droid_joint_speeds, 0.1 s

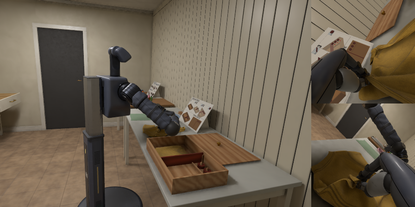R joints 40 40 -64 98 107 -42 -68, 447 -17 60, 5 45 -89, -1 89 45, 0, tips 15 37 125, 22 51 126, 7 51 127, -13 47 122, -28 48 109. L joints 55 27 -65 55 123 -35 -88, 694 92 53, 37 -32 -87, -29 85 -44, 0, tips 14 -38 125, 21 -52 126, 5 -50 126, -13 -47 122, -28 -49 110. Torso joints 722. Base. Camera -450 -1250 605, 55 81 -21, 83 -56 4

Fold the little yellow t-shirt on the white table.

[-0.06, -0.13, -0.04, -0.07, -0.08, 0.15, 0.02, 1.00, 0.000, 0.000, 0.000, 0.000, 0.000, 0.000, 0.000, 0.000, 0.000, 0.000, 0.000, 0.000, 0.000, 0.000, 0.000, 0.03, -0.08, -0.17, -0.12, 0.39, 0.11, -0.28, 1.00, 0.000, 0.000, 0.000, 0.000, 0.000, 0.000, 0.000, 0.000, 0.000, 0.000, 0.000, 0.000, 0.000, 0.000, 0.000, -0.004, 0.000, 0.000, 0.00]
